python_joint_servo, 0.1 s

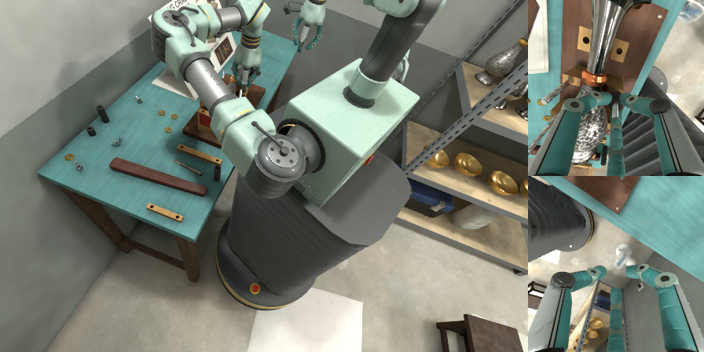R joints 131 65 -115 119 -107 114 -101, 383 -339 1030, 0 0 -100, 42 -91 0, 33, tips 0 -25 146, 22 12 146, -22 12 146. L joints 99 -2 -94 90 -114 104 -50, 427 -103 929, -1 1 -100, -31 -95 -1, 14, tips 0 15 146, 13 -8 146, -13 -8 146. Torso joints 307. Base. Camera -83 478 1522, 27 -50 -83, -71 -68 18
right.servo_j([2.295, 1.131, -2.005, 2.085, -1.868, 1.998, -1.769])
right.gripper.move(0.033)
right.move_thumb(0.000, -0.025, 0.146)
right.move_index(0.022, 0.012, 0.146)
right.move_middle(-0.022, 0.012, 0.146)
left.servo_j([1.723, -0.036, -1.644, 1.564, -1.981, 1.820, -0.868])
left.gripper.move(0.014)
left.move_thumb(0.000, 0.015, 0.146)
left.move_index(0.013, -0.008, 0.146)
left.move_middle(-0.013, -0.008, 0.146)
torso.move(0.307)
base.move(0.000, 0.000, 0.000)

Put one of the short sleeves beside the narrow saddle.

right.servo_j([2.295, 1.132, -2.005, 2.086, -1.869, 1.998, -1.769])
right.gripper.move(0.034)
right.move_thumb(0.000, -0.025, 0.147)
right.move_index(0.022, 0.012, 0.147)
left.servo_j([1.703, -0.037, -1.656, 1.565, -1.994, 1.803, -0.858])
left.gripper.move(0.000)
left.move_thumb(-0.001, 0.003, 0.140)
left.move_index(-0.003, 0.000, 0.137)
left.move_middle(0.005, 0.003, 0.135)
